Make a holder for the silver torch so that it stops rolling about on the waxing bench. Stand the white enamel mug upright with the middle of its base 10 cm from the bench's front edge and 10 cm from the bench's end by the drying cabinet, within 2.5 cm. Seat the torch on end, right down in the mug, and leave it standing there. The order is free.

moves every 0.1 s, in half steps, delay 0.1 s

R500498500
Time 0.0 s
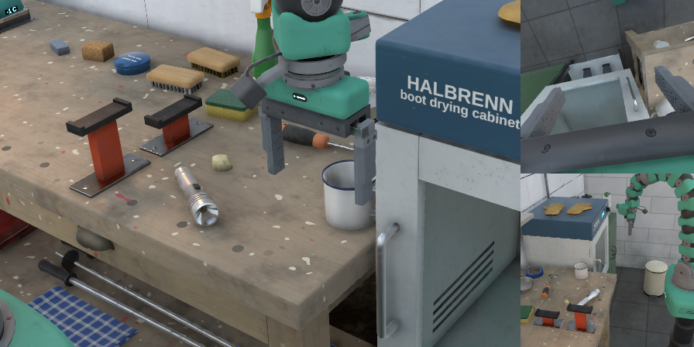C531 R504626456500600499424501565110e454528448

hold
R497500505500498500500
R492504520500496500500
R486512545502490501500
R479520575502484501500
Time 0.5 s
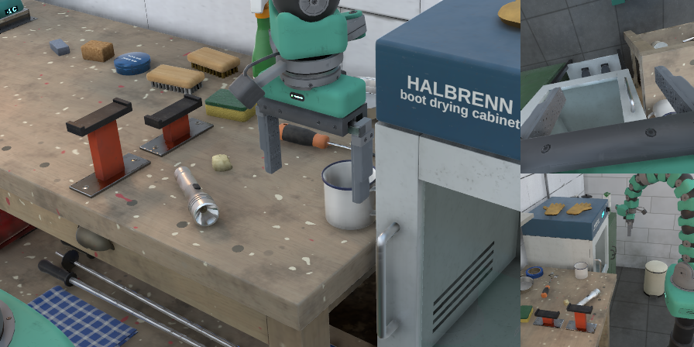C531 R503628461500600500421500562110e454529451

R475526593500482500500
R471530600500480500500
R474532599500478500500
R475532602502476501500
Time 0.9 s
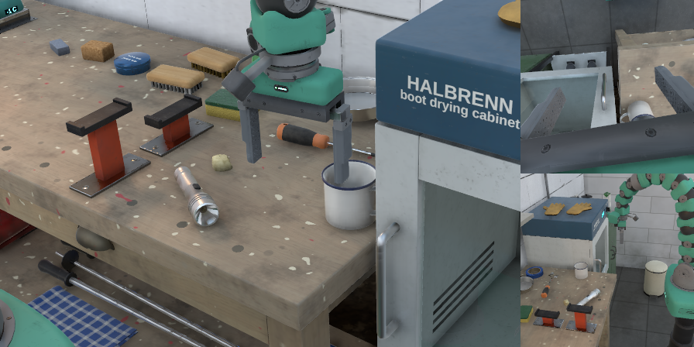C531 R498635483500600499413501549110e453532466

R478532604502476501500
R484532602503478499500
R490534603503476499500
R499534603502474501500
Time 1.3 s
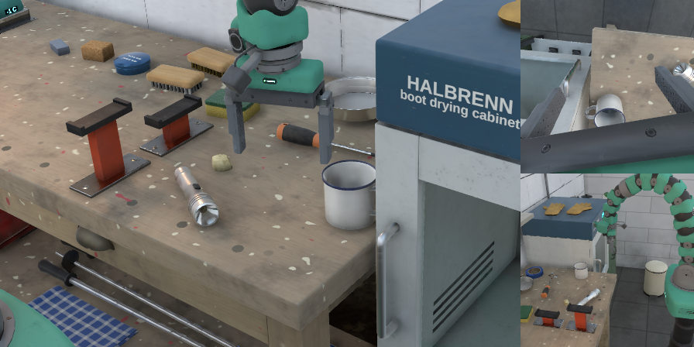C531 R494642506500600499405500532110e454538483

R510534602502474501500
R527536597503472499500
R547532587503472499500
R571532572503474499500
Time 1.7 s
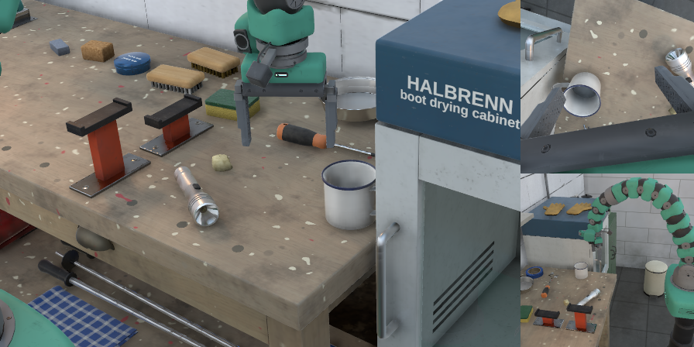C531 R502651529500600499400500509110e462548498

R585534557503476499500
R584542548503478499500
R570546538503482499500
R545540521501488498500
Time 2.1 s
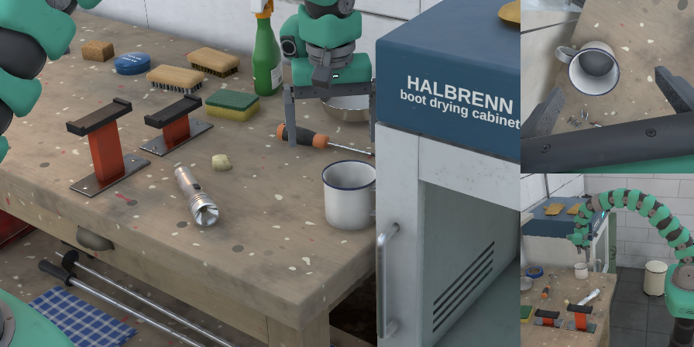C531 R519660539499600500400499494110e477563507

R527524509502494496500
R511512501
hold
hold
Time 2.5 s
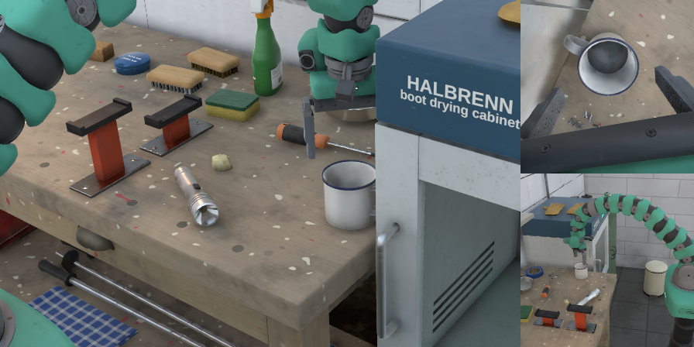C531 R521663540500600500400500493110e479567508

hold
hold
R498496499
R496494498
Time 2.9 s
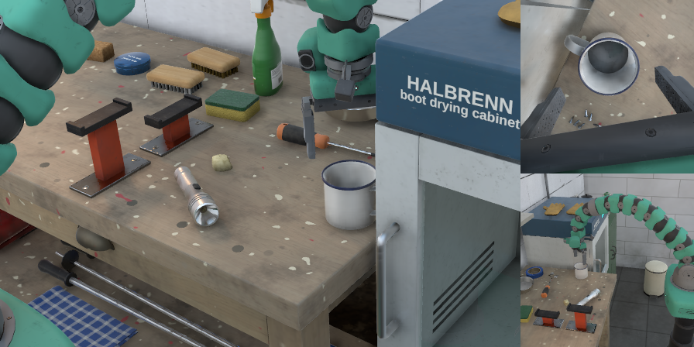C531 R521663540500600500400500493110e479566508

hold
hold
hold
R499508497
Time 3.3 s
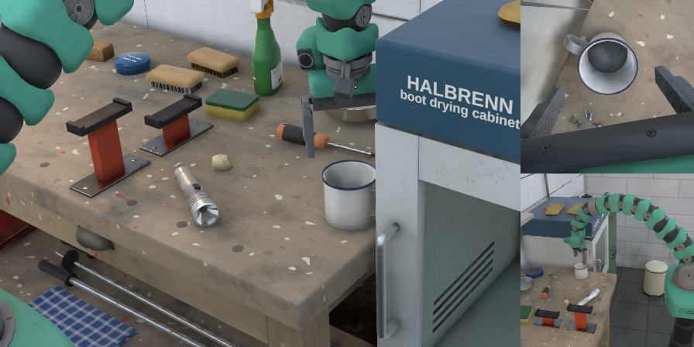C531 R520663540500600500400500493110e479566508

R499522497500498500500
R498542499
R498556499
R498560499
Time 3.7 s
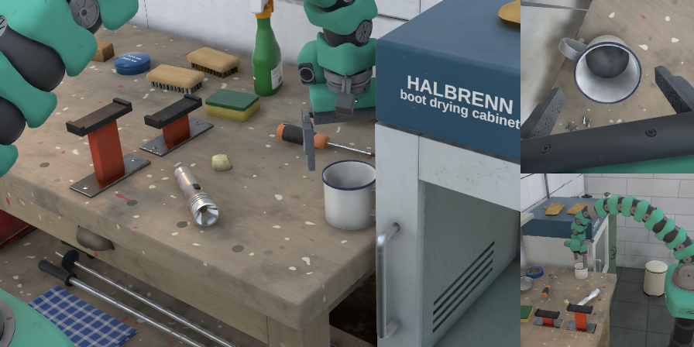C531 R520673540500600500400500492110e481572509

R498554499
R496542498
R499526497
R500510500
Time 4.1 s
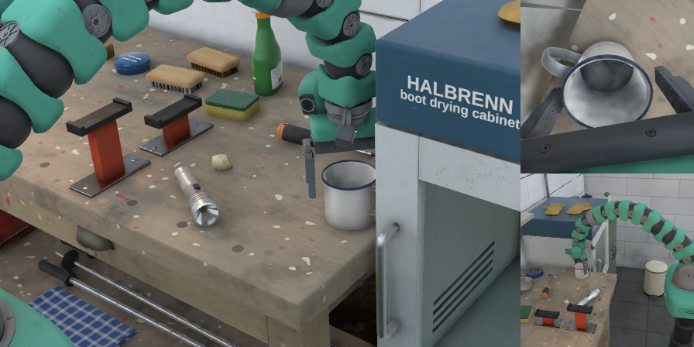C531 R520682540500600500400500492110e483578511

hold
hold
hold
R501496498500500500460
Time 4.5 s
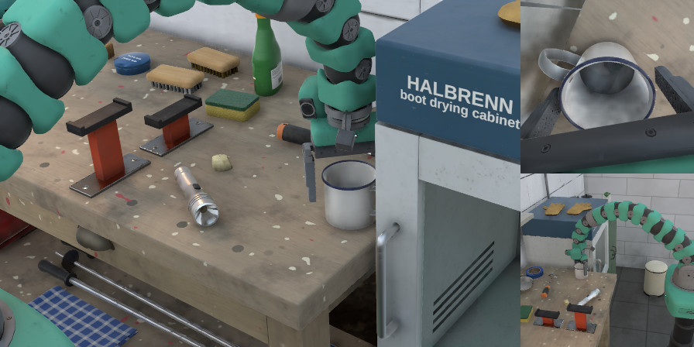C531 R520682540500600500400500492110e483579511

R501496498500500500460
R498496499500500500460
R498496499500500500460
R498494499500500500490
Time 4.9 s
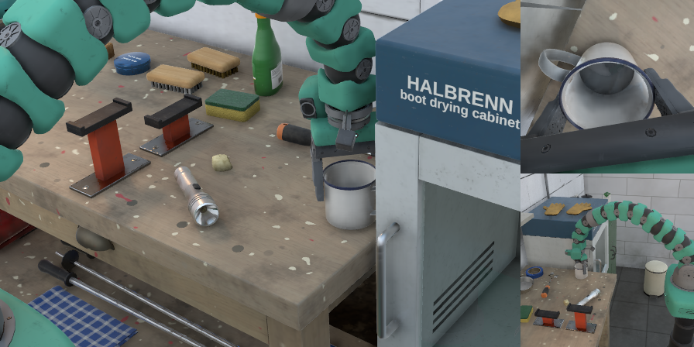C531 R520682540500600500400500492086e483579511

R500484500500500500490
R496468498500500500490
R484450487
R467438476
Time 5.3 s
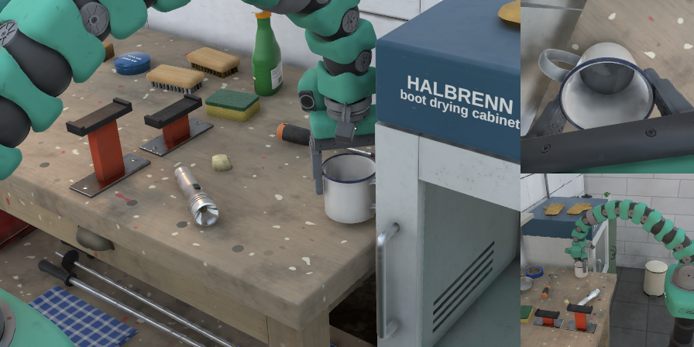C531 R518675538500600500400500492086e481573509

R446450461
R427472449
R419490443497500501500
R421500444
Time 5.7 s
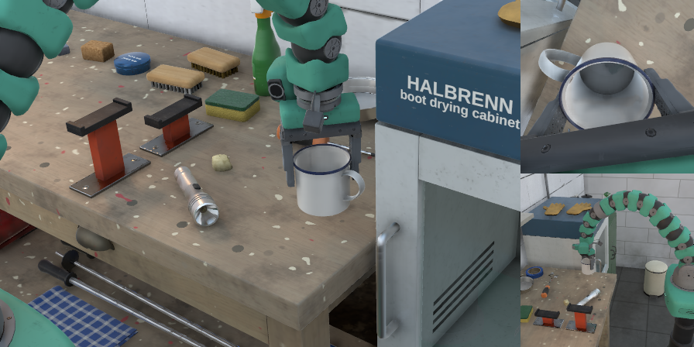C531 R503670527501600500400501492086e471561502

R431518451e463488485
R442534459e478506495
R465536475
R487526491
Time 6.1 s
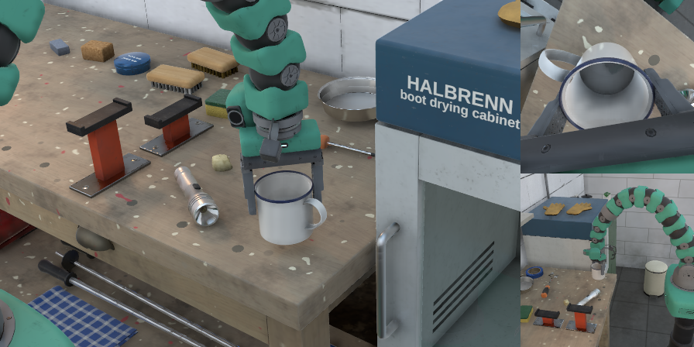C531 R493677521500600499400500492086e465561500

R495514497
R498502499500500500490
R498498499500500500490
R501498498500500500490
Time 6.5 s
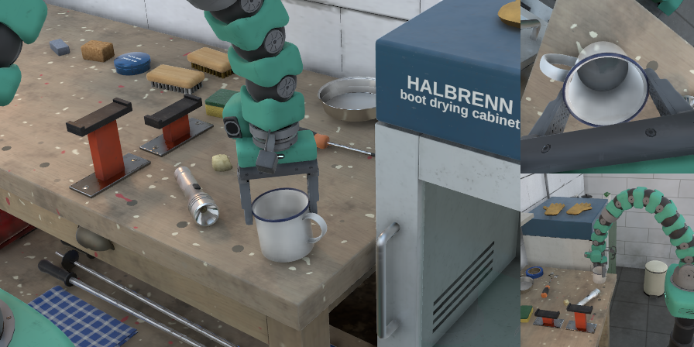C531 R493678521500600499400500492085e466562501

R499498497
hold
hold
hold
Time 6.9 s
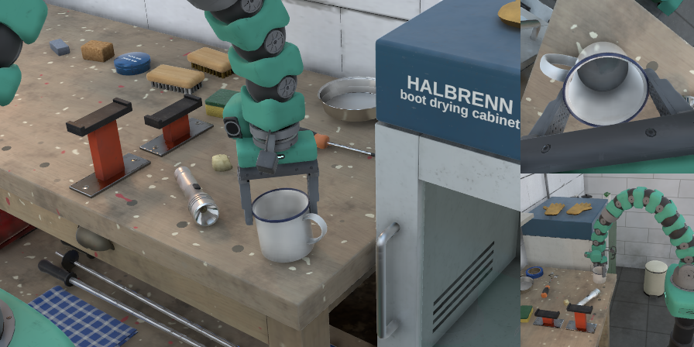C531 R493678520500600499400500492085e466562500

R500502500
R500506500500500500525
hold
hold
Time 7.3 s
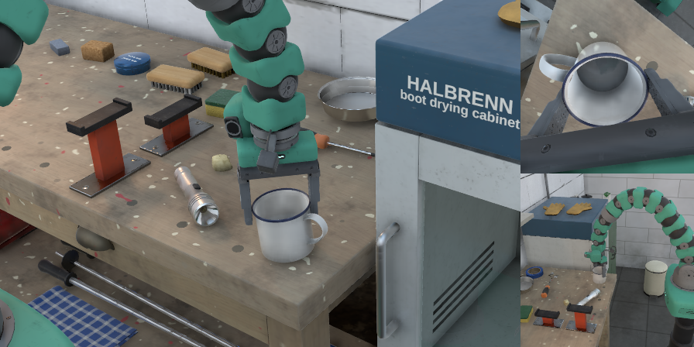C531 R493679521499600499400499492110e466563501

hold
hold
hold
R506482501501498498500
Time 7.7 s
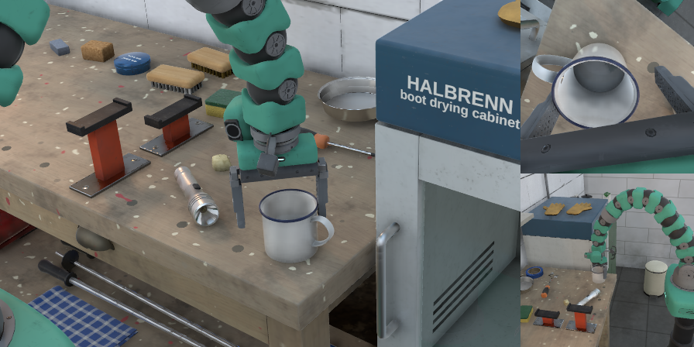C531 R493679521500600499400500492110e466563501

R512464502501496498500
R508438502502492501500
R498418504504488502500
R477422519512486502500
